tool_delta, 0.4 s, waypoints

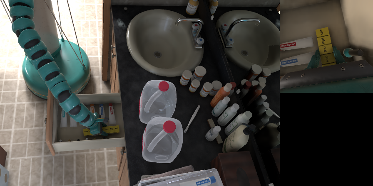R -13 1422 589, 52 86 3, 16 -5 -99, 42. Camera 1444, 11 85 51, 99 -13 0

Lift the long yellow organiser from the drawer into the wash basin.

R540474353485498503490
